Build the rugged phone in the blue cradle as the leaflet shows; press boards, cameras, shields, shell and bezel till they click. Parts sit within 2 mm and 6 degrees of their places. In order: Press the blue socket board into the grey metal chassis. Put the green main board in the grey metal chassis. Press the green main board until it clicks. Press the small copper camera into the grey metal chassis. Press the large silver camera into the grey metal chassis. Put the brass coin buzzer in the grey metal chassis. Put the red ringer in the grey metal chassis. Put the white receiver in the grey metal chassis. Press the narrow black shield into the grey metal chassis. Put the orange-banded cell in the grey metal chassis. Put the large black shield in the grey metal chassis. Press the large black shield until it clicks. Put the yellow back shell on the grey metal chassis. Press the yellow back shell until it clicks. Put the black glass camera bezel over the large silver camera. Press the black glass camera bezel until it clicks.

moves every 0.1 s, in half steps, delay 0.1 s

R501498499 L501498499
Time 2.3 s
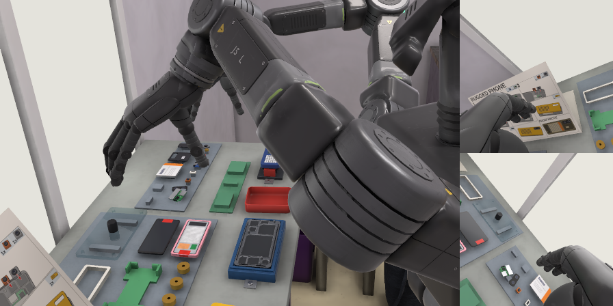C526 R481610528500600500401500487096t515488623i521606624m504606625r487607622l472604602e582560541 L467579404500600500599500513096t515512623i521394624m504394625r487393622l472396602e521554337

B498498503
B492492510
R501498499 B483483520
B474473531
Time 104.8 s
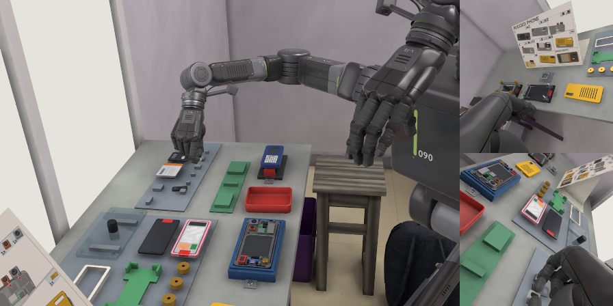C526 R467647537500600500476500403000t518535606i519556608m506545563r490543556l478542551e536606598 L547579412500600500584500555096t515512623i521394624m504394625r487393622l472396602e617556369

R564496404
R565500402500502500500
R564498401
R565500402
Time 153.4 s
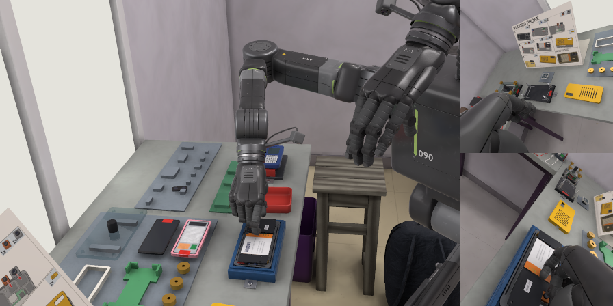C526 R503657475507600498478500403033t515514609i515580610m506544574r490540566l479539559e512595575 L547579412500600500584500555096t515512623i521394624m504394625r487393622l472396602e617556369

Ri500501500
hold
Rt501505497i501496498
hold
hold
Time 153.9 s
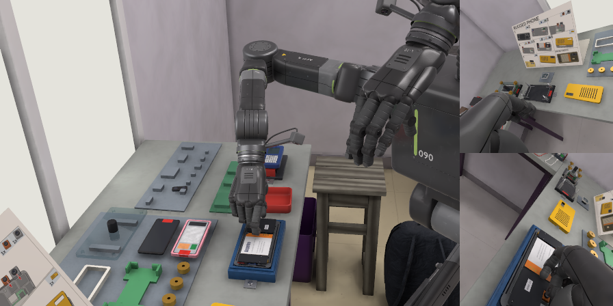C526 R503657475507600498478500403030t516516608i516578609m506544574r490540566l479539559e512595576 L547579412500600500584500555096t515512623i521394624m504394625r487393622l472396602e617556369

Ri500501500
Rt500504499i500497500m500500499
Rt500507499i501494499m500500497r500500497l501501498
Rt500508498i501491498
Rm500500497r500500497l501500497
Rt500509498m500500497r500500497l500500498
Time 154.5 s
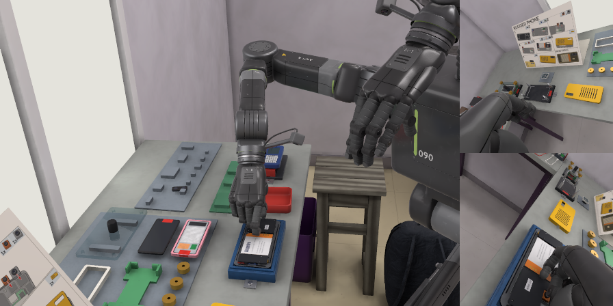C526 R503657475508600498478500403028t516518607i516578608m506544572r490540564l479540558e512595576 L547579412500600500584500555096t515512623i521394624m504394625r487393622l472396602e617556369

Rm500500497r500500497l500500498
Rm500500497r500500497l500500498
Rm500500497r500500497l500501498
hold
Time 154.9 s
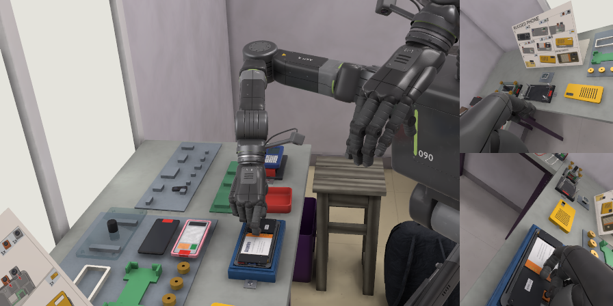C526 R503657475508600498478500403028t516518607i516578608m507544569r490540560l479540555e512595575 L547579412500600500584500555096t515512623i521394624m504394625r487393622l472396602e617556369

Rm500500497r500501498l500501498
R503494500
R503492500m500500497r500501498l500501498
hold
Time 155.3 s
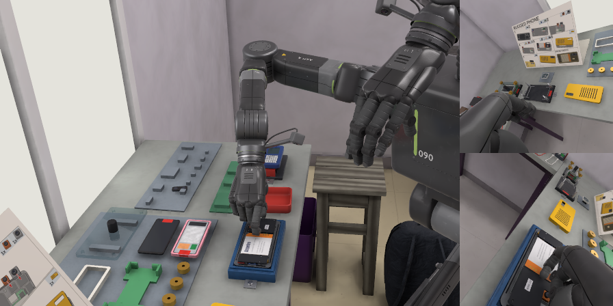C526 R503657475508600499478500403028t516518607i516578609m507544565r490541558l478541553e512595575 L547579412500600500584500555096t515512623i521394624m504394625r487393622l472396602e617556369

R501494499
Ri501491497m500501499r499502499
hold
hold
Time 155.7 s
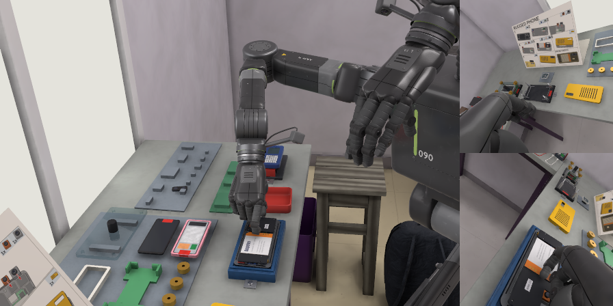C526 R503657475508600499478500402029t516518607i516578609m507545563r490542556l478541551e512595575 L547579412500600500584500555096t515512623i521394624m504394625r487393622l472396602e617556369

R503500500499500501500
R503502500t500506498i501493498
Rt500502499i500498499
R503500500t500499500i500501501
Ri500502502
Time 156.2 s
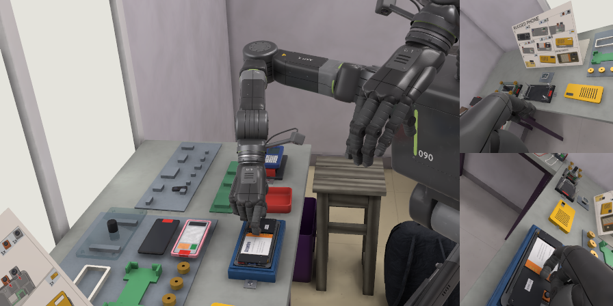C526 R503657475507600498478500402029t516518607i516579609m507545563r490543556l478542551e512595576 L547579412500600500584500555096t515512623i521394624m504394625r487393622l472396602e617556369

Rt500498501i500502504
R503498500
hold
Ri500503502
Ri499504502
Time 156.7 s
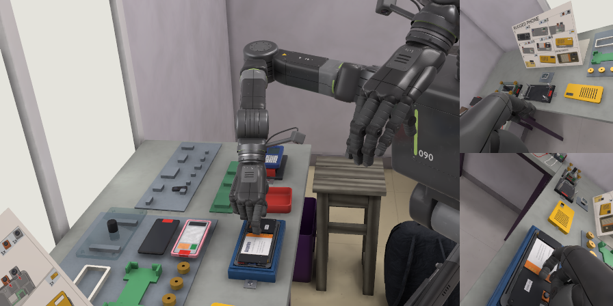C526 R503657475507600498478499403031t516516608i516579612m507545563r490543556l478542551e512595576 L547579412500600500584500555096t515512623i521394624m504394625r487393622l472396602e617556369

R503494500
R503484500i499505502
R501474496501508501500
R500464494501518501500t499496505i500505505m500499502r500499502l500500501e497482494
R496454483503530503500t499492511i500508512m500499506r500499504
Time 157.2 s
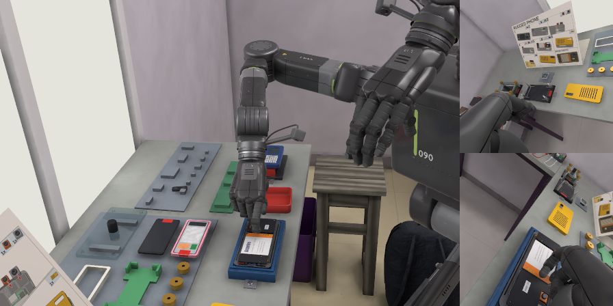C526 R503654475507600498477500403033t516516608i515583614m507545563r490543556l478542551e512595576 L547579412500600500584500555096t515512623i521394624m504394625r487393622l472396602e617556369

R495448471504538501500t499486515i500509511l501498505
R489454449504542501500t498482512i500514506m500500506r500499506l500499503
R483462436503542500500t501482505i501513499m500500506
R478476426501542501500t501489501i501509499r500499505l501498503
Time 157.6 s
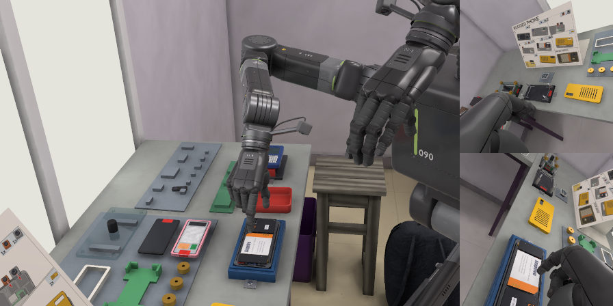C526 R502646470506600499456501410053t515501623i515595625m507544569r490541561l478540555e509589571 L547579412500600500584500555096t515512623i521394624m504394625r487393622l472396602e617556369

R478484423501542501500t500494499m500500503r500500502l501498503
R478492423503542503500r500500502e467464394
R478496423501542501500i500499500m500500501l500500502e474466392
R480498422501542501500r500500501
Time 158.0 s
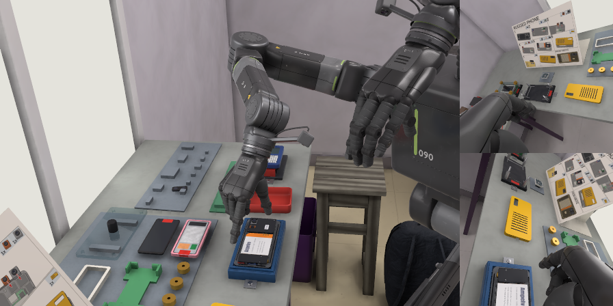C526 R497643456505600499434502425070t515489624i515604624m507544574r490540565l479538558e502582553 L547579412500600500584500555096t515512623i521394624m504394625r487393622l472396602e617556369

R481498423501542501500
R481498423503542503500
R478496423502542504500
R478498423500540503500
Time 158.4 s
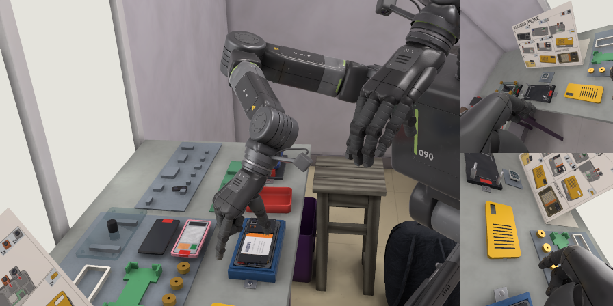C526 R493643441504600499416503446069t514489623i515604624m506544574r490540566l478538559e499578532 L547579412500600500584500555096t515512623i521394624m504394625r487393622l472396602e617556369

R477496425500540503500e511494393
R477498425501542501500e517498390
R478496426501542501500e524500394
R478500423500542503500
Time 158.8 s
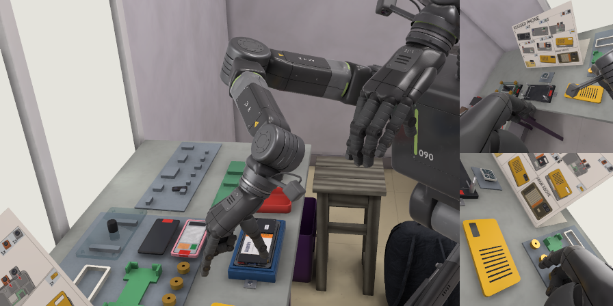C526 R488643427503600499404502470069t514489623i515604624m506544574r490540566l478538559e501577512 L547579412500600500584500555096t515512623i521394624m504394625r487393622l472396602e617556369

R477500425500540503500
R478508426500542503500
R479514429500542503500
R482526440500542503500
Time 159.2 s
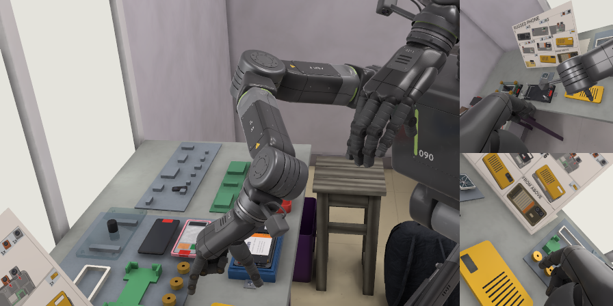C526 R484643412502600500400502497069t514489623i515604624m506544574r490540566l478538559e507580492 L547579412500600500584500555096t515512623i521394624m504394625r487393622l472396602e617556369

R487532455500540503500
R492532476500534503500e534552439
R497526489500526503500e524548459
R497514500499516501500e509534481
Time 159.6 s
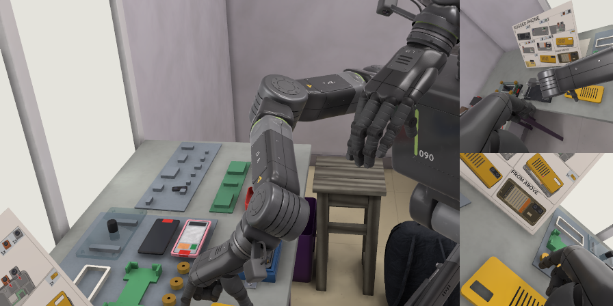C526 R481649402500600500403500523069t514489623i515604624m506544574r490540566l478538559e515589475 L547579412500600500584500555096t515512623i521394624m504394625r487393622l472396602e617556369

hold
R499498504
hold
hold
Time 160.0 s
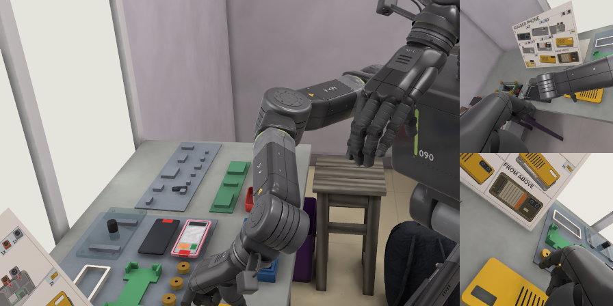C526 R481651402500600500404500530069t514489623i515604624m506544574r490540566l478538559e516593473 L547579412500600500584500555096t515512623i521394624m504394625r487393622l472396602e617556369

hold
hold
R500498506
R499498507
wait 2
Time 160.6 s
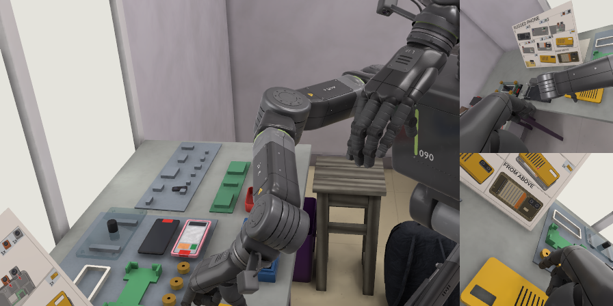C526 R481652402500600500404500529069t514489623i515604624m506544574r490540566l478538559e516593474 L547579412500600500584500555096t515512623i521394624m504394625r487393622l472396602e617556369

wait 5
Ri502501500m499500508
Rt501499500i505502500m498510530
Ri507502500m499538547
Ri506501500m500560541
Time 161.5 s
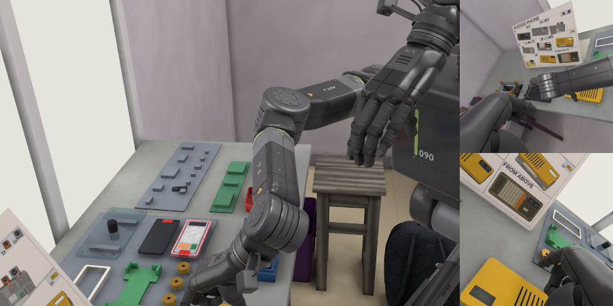C526 R481651403500600500404500529072t515489623i519605624m505546593r490540566l478538559e516593474 L547579412500600500584500555096t515512623i521394624m504394625r487393622l472396602e617556369

Rt500499500m502552521
Rm502530504
Rm501511499
Rm500504500
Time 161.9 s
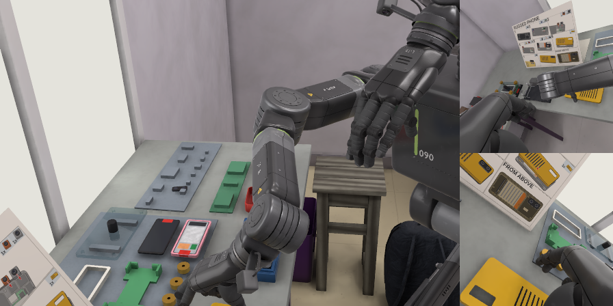C526 R481652403500600500404500529096t515488623i523606624m506604625r490540566l478538559e516593474 L547579412500600500584500555096t515512623i521394624m504394625r487393622l472396602e617556369

R500500503t500504501i500492501m500495500
R500510503t500509501m500495500
R501518501t500508501m500495500
R500520500501500501500t500504501m500499500e503526494
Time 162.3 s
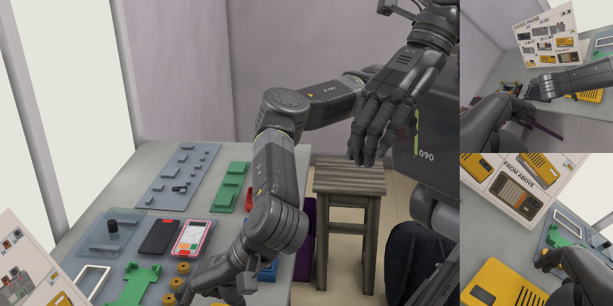C526 R481653403500600500404500529091t515494624i523598625m506601625r490540566l478538559e516593474 L547579412500600500584500555096t515512623i521394624m504394625r487393622l472396602e617556369

R500522500t500501500m500496500e501532496
R500534503e500542497
R500538503e499542499
R500528503e500534500
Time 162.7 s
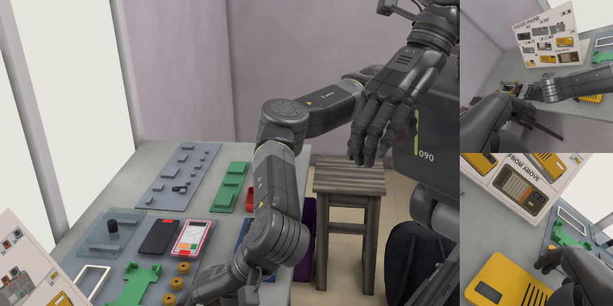C526 R481658402499600500404499529086t516496624i523598625m506598625r490540566l478538559e516598473 L547579412500600500584500555096t515512623i521394624m504394625r487393622l472396602e617556369

R500514503e500522500
hold
hold
hold
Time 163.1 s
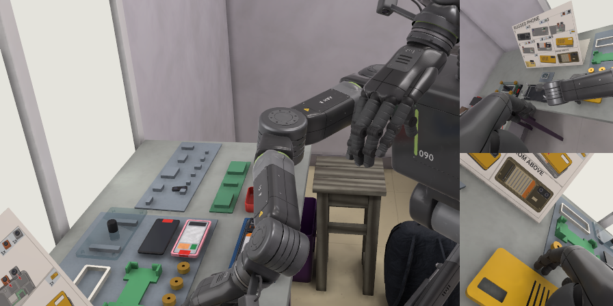C526 R481661402499600500404499529086t516496624i523598625m506597625r490540566l478538559e516603473 L547579412500600500584500555096t515512623i521394624m504394625r487393622l472396602e617556369

Rt499505500i500494500m500495500
Rt499506500
Ri500494500m500495500
Rt500505500i500494500m500495500
Rt500505500i500494500m500495500
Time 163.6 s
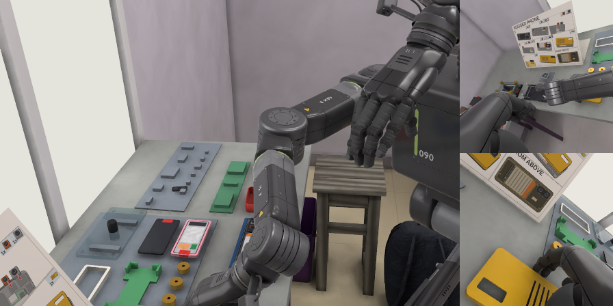C526 R481661402499600500404499529075t515502624i523591625m506593625r490540566l478538559e516603473 L547579412500600500584500555096t515512623i521394624m504394625r487393622l472396602e617556369

Rt500505500i500494500m500495500
Rt501500500i500499500m500495500
Rt500502500i500498500m500499500
Rt501508500i500496500m500498500r500500499
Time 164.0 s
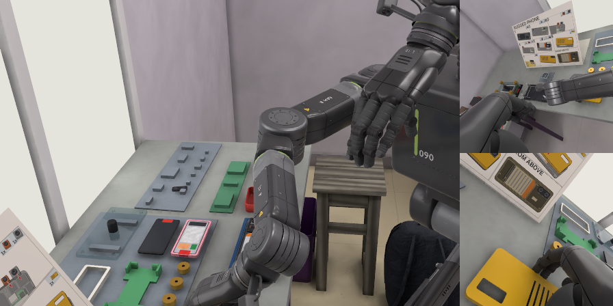C526 R481661402499600500404499529072t515502624i523589625m506589625r490540566l478538559e516603473 L547579412500600500584500555096t515512623i521394624m504394625r487393622l472396602e617556369

Rt500513501i500494501m500497500r500500497l501501498
R501496501t500515501i500493501m500495500l501501497
R501488501r500500497
R500474503t500513500i499491500m500493500r500500497l501500497e499500501
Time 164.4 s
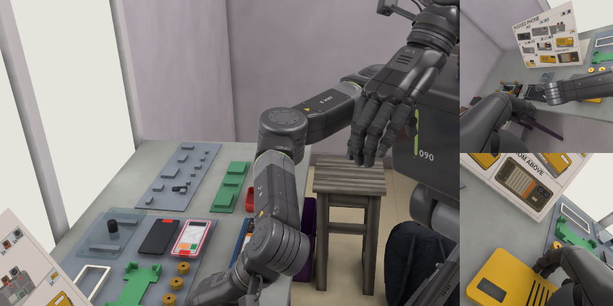C526 R481661402499600500404499529070t515504625i524589626m506589625r490540563l479539557e516603473 L547579412500600500584500555096t515512623i521394624m504394625r487393622l472396602e617556369

R500450503e497492503
R502442504r500500497l500500498
R502458504i500492500m500494499r500500497l500500498
hold
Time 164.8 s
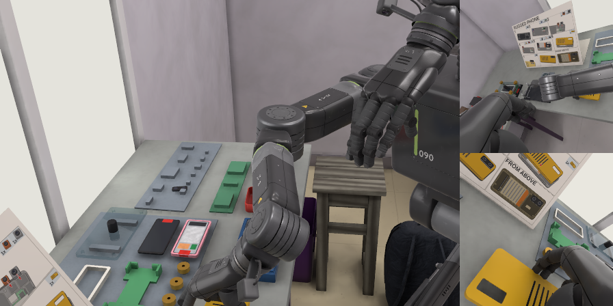C526 R481653402499600500404499529069t514504625i523588625m506588626r490540560l479539554e515601474 L547579412500600500584500555096t515512623i521394624m504394625r487393622l472396602e617556369

R500498503t501514500r500501497l500501498
hold
R501496501
R503484508500494500500
R505466515500484500500r500501499l500501499
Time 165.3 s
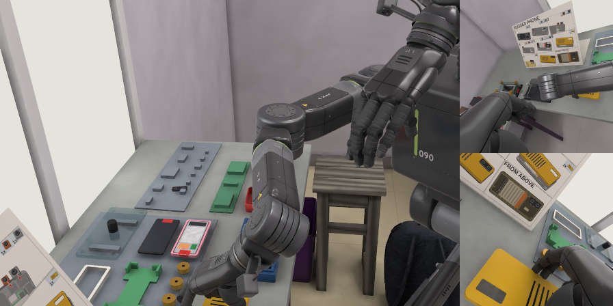C526 R481652402499600500404499529069t515504625i524588625m507588625r490541557l479540552e515601474 L547579412500600500584500555096t515512623i521394624m504394625r487393622l472396602e617556369

R510456536499474499500
R520454561500468497500
R529466587500464497500t502514500i499493500r499501499
R535478603500464500500e441482623
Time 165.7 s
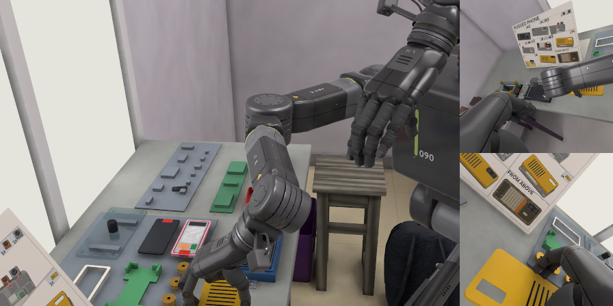C526 R483646408500600500401500516069t515504625i524588625m507588625r490542556l478541551e508597484 L547579412500600500584500555096t515512623i521394624m504394625r487393622l472396602e617556369

R539490609500464500500e450488628
R540496610501464499500e461492628
R539498612501462499500e471500626
R537498610501462499500e480502628
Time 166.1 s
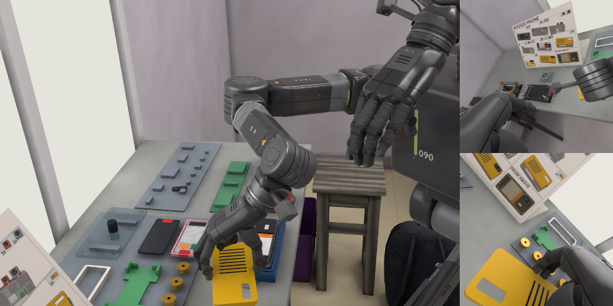C526 R489643427499600500400499492069t516504625i524588625m507588625r490543556l478541551e499594507 L547579412500600500584500555096t515512623i521394624m504394625r487393622l472396602e617556369

R537498610501462499500e490502629
R539498609500462497500e501500629
R537498602500462497500e510502628
R534500591501464499500
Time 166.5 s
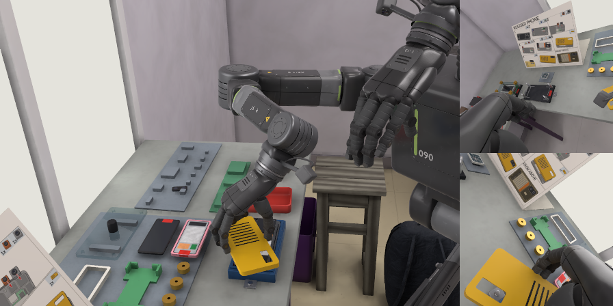C526 R495643444500600500404500471069t516504625i524588625m507588625r489543556l478541551e496595531 L547579412500600500584500555096t515512623i521394624m504394625r487393622l472396602e617556369

R525498567501468499500t500514500
R519498547501472499500
R510498525501456499500
R506500511500432500500
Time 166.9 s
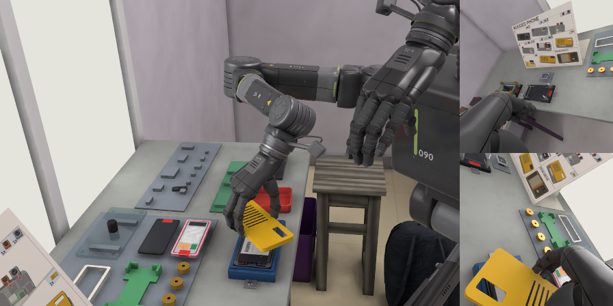C526 R501643461500600500414500449069t515504625i524588625m507588625r489543556l478541551e499596550 L547579412500600500584500555096t515512623i521394624m504394625r487393622l472396602e617556369

R502498504499412499500
R501498501499404499500
R500496500497404500500
R501498499499404501500e509502519
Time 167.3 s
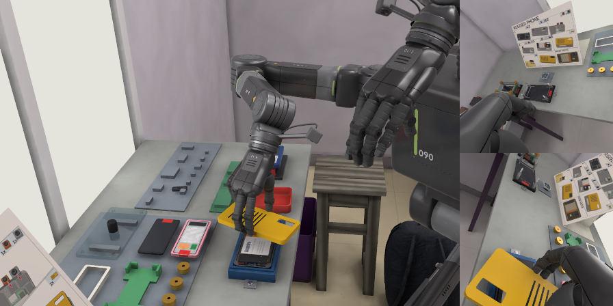C526 R501643463501600501449501414069t515504625i524588625m507588625r489543556l478541551e503598562 L547579412500600500584500555096t515512623i521394624m504394625r487393622l472396602e617556369

R501496499499404501500
R501496499499402501500
R501498499499402499500
R503498500499402499500
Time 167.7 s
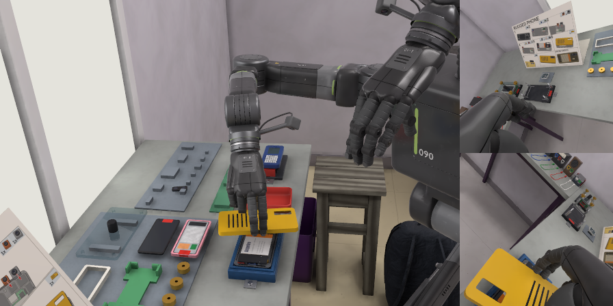C526 R501643462500600501508501400069t515504625i524588625m507588625r489543556l478541551e504599563 L547579412500600500584500555096t515512623i521394624m504394625r487393622l472396602e617556369

R503498500499402499500
R503498500499402501500
R503498500499404501500e476504423
R503498500499406501500
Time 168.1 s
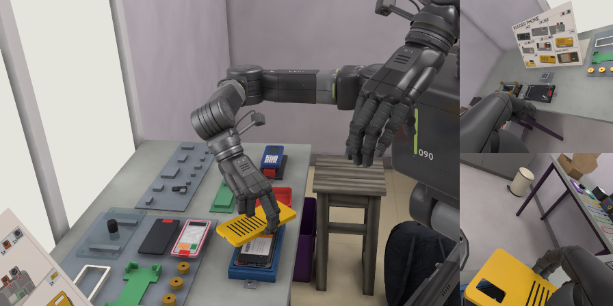C526 R501644462501600500565499424069t515504625i524588625m507588625r489543556l478541551e500603553 L547579412500600500584500555096t515512623i521394624m504394625r487393622l472396602e617556369

R503510500500424500500
R503524500500446500500
R503534500501466501500
R501532501501474501500
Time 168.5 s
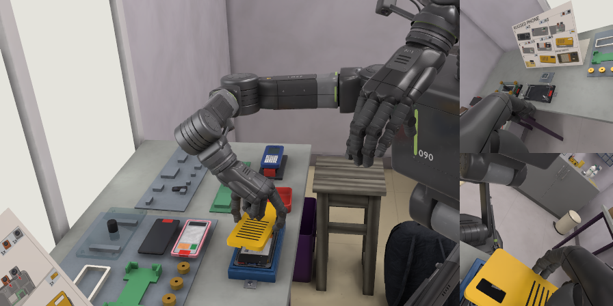C526 R501645462501600500594499465069t515504625i524588625m507588625r489543556l478541551e497604540 L547579412500600500584500555096t515512623i521394624m504394625r487393622l472396602e617556369

R503520500500482500500t499514500m500495500
hold
hold
hold
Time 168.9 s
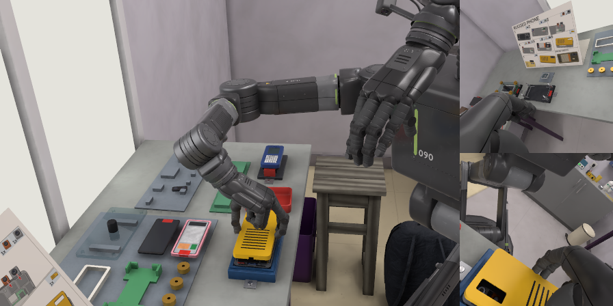C526 R501650462501600500597499478069t514504625i524588625m507589625r489543556l478541551e496607537 L547579412500600500584500555096t515512623i521394624m504394625r487393622l472396602e617556369

hold
hold
Rt502513500
R501498499
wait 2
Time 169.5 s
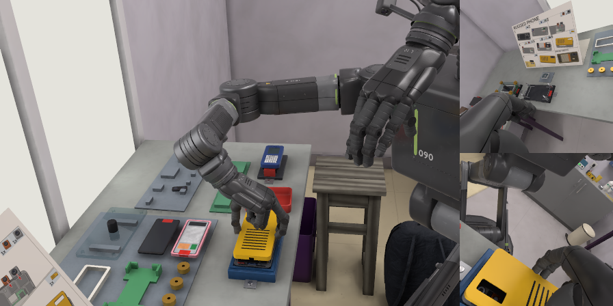C526 R501650462501600500597499478069t514504625i524588625m507589625r489543556l478541551e496607537 L547579412500600500584500555096t515512623i521394624m504394625r487393622l472396602e617556369

R503498500
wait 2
R503500500500500503500
R503504500
R503506500500500503500
R501506501
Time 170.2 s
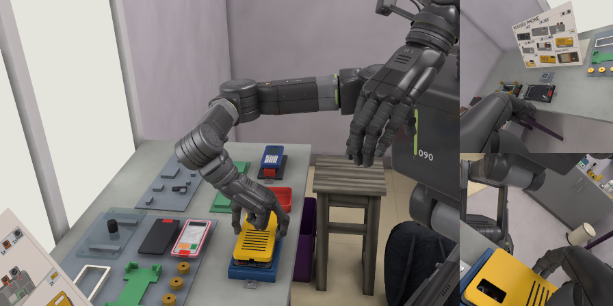C526 R501651462500600500597500478069t515504625i524588625m507589625r489543556l478541551e496607537 L547579412500600500584500555096t515512623i521394624m504394625r487393622l472396602e617556369

R501506501
R503508500
R503508500
R503508500
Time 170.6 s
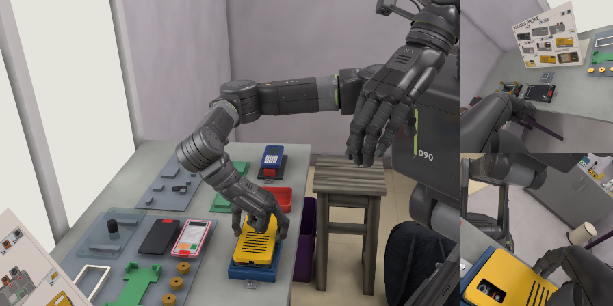C526 R501652462500600500597500478069t515504625i524588625m507589625r489543556l478541551e496607537 L547579412500600500584500555096t515512623i521394624m504394625r487393622l472396602e617556369

hold
R501504501t501512500i500494500m499495500
Rt501505500i500497500m500498500
Rt500499500i500501500m500501500
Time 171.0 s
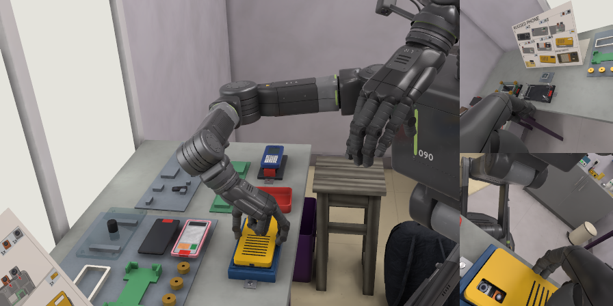C526 R501654462500600500597500478070t515504625i524588625m507589626r489543556l478541551e496608537 L547579412500600500584500555096t515512623i521394624m504394625r487393622l472396602e617556369

Rt500499500i500501500
Rt500498500i500502500m500502500
Rt500498500i500502500m500503500
Rt500496500i500505500m500505500r500500501
R503498500t500495500i500507500m500507500r500498503l501498503
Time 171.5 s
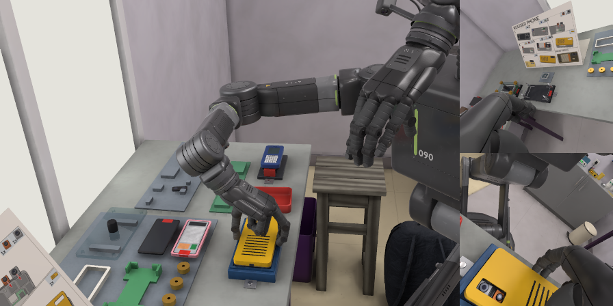C526 R501654462500600500597500478076t515501624i524591625m507592626r489543556l478541551e497608537 L547579412500600500584500555096t515512623i521394624m504394625r487393622l472396602e617556369

Rm500505500r500498506l501498505
Rr500499504l500499504
Rr500500503l500500502
R503492500r500500502l500500502
